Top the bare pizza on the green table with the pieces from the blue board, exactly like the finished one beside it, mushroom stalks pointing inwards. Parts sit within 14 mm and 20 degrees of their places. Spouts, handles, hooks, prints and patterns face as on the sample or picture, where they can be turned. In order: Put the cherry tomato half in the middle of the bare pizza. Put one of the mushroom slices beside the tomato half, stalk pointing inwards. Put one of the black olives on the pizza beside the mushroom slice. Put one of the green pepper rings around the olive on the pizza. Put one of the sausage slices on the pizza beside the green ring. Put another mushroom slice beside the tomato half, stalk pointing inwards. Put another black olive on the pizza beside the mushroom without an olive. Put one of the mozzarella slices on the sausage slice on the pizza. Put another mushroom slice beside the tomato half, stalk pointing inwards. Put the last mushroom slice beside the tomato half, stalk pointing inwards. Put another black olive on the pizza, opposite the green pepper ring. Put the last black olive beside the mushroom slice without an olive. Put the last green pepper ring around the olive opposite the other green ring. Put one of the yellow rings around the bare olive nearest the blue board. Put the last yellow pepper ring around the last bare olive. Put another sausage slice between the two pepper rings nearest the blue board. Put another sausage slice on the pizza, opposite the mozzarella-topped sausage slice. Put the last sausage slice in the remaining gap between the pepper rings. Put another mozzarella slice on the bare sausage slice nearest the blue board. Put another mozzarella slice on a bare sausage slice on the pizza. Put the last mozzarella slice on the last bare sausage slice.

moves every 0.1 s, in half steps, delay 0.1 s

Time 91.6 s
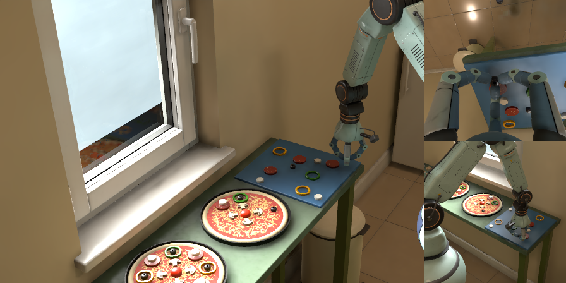C529 R589758669500600500404500471013t500484632i512507632m488507632e606617634

R418496420
R418500420
R415500418498500502500
R416500420
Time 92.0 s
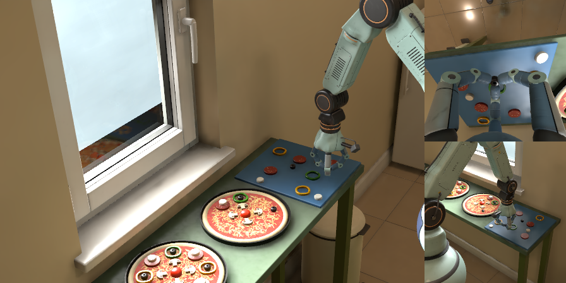C529 R571756651501600500404501471013t500484632i512507632m488507632e597615623

R416500420
R418500420
R418500420
R415502418
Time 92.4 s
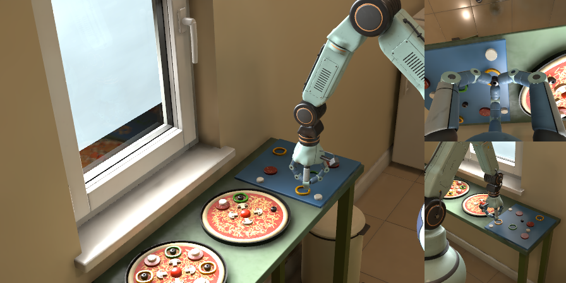C529 R553756634500600500404501471013t500484632i512507632m488507632e589617613

R416500420
R416500420
R420500419
R418500420
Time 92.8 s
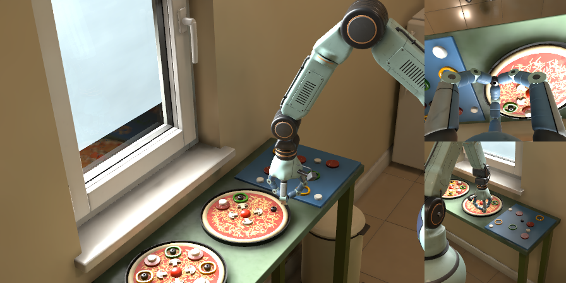C529 R535756616501600500404501471013t500484632i512507632m488507632e580620603

R418500422
R425502427
R435506435
R453514454
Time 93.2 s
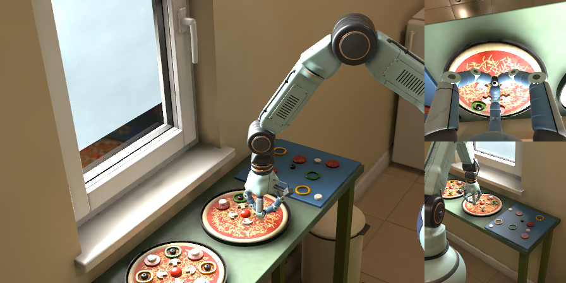C529 R518756599501600500404501471013t500484632i512507632m488507632e573627594

R471522473
R488530488
R497534496
R500528500
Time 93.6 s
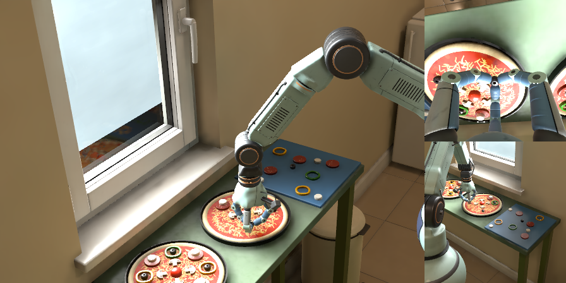C529 R510761592501600500404501471013t500484632i512507632m488507632e568633590

R498518502
R500510500
hold
hold
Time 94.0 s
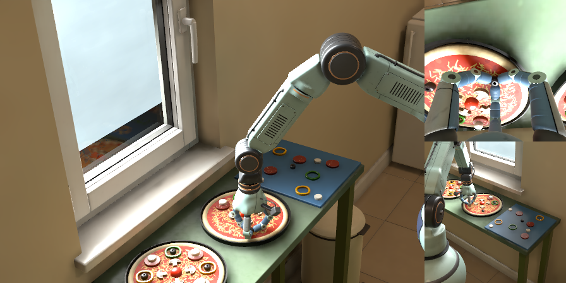C529 R510765592500600500404500471013t500484632i512507632m488507632e566636590

hold
R500496500t500501499i498499499m502499499
R500490500t500500501i499500500m501500500
R500476500t500498500i502501500m498501500
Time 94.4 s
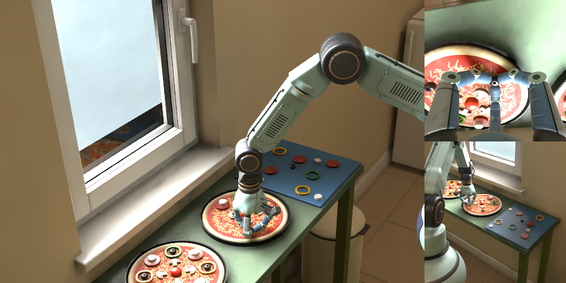C529 R510765592500600500404500471013t500484632i512507632m488507632e566636590

R502462502t500496500i504502500m496502500
R506462511t500491501i509505500m491505500
R511472524t500493500i508505500
R523484549500498500500t500496500m495503500
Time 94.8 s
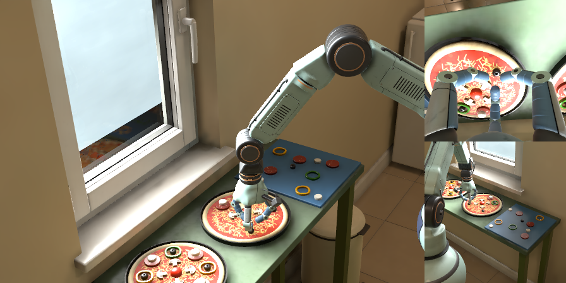C529 R511758594500600500404500471026t500478633i518510633m482510632e569631590

R534490575500496500500
R544496595500496500500
R549502607500496500500
R551504610
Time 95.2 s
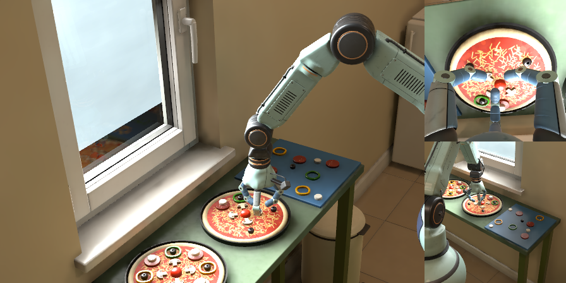C529 R519756610500600500405499469033t500476632i522512633m479512632e574627598

R552502612502496500500
R551500610502496500500
R551500610502496498500
R551500610502496498500
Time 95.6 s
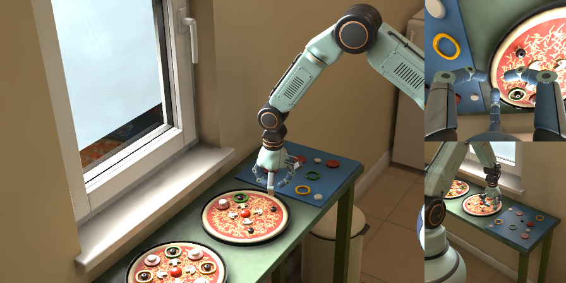C529 R530756635499600500406499466033t500476632i522513633m479512632e579625611

R551500610502496500500
R551500610500496500500
R551500608500496500500
R545510597502496500500
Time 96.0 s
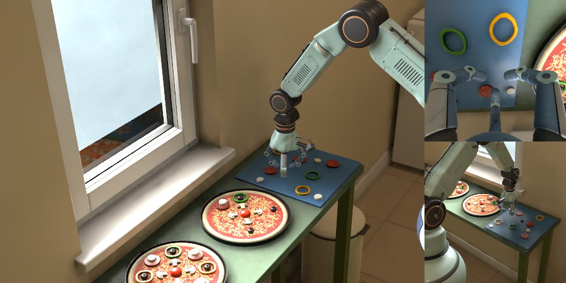C529 R540756656500600499407499463033t500476632i522513633m479512632e585627623

R538518580
R525522556
R515518534
R507510513
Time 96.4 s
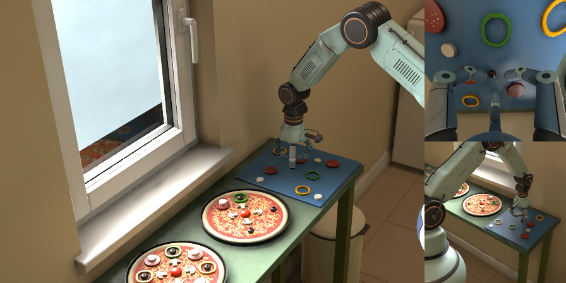C529 R548760674500600500408500461033t500476632i522513633m479512632e589631633

R503504504
hold
hold
R498516500t500506500i496497500m504498500
R498532500500502500500
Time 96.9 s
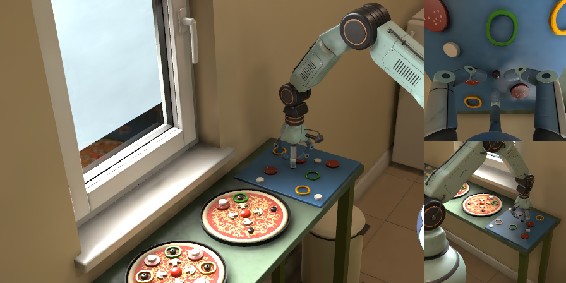C529 R549761675500600500408500462033t500476632i522513633m479512632e589633634

R498530502i496498500m504498500
R500516502t500503500i495498500m504498500
R500506500t500503500i495498500m504498500
Rt500503500i496497500m504497500
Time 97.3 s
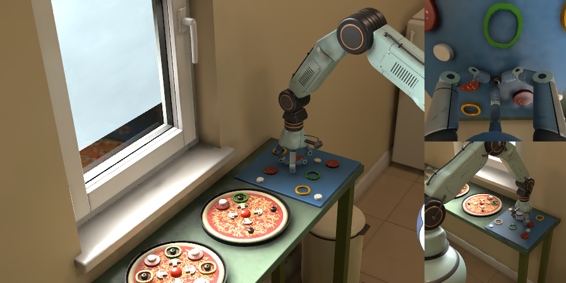C529 R548766676500600500407500462022t500482632i517510633m483510633e587636636

Rt500503500i496497500m504497500
Rt500504500i496497500m504497500
Rt500500499i499500499m501500499
Rt500501498i496498497m504498497
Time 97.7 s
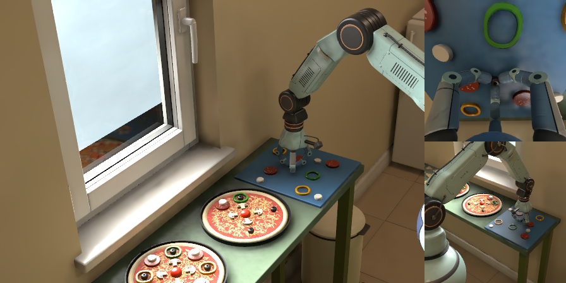C529 R548766675500600500407500462014t500485633i513507633m487507633e587636636

Rt500502498i495498496m504498496
Rt500503498i495497497m505497497
R500498500
R500488500
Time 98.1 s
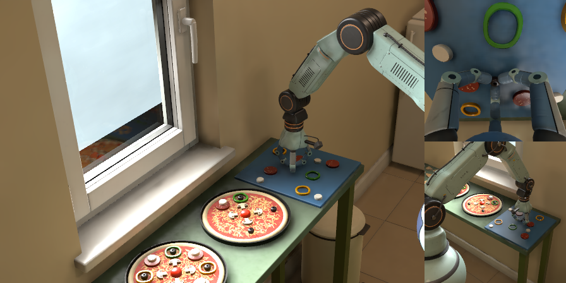C529 R548766675500600500407500462013t500485632i513507632m487507632e587636636

R498474498i496498498
R487464484500498500500
R469462465500494498500
R443468437500490498500
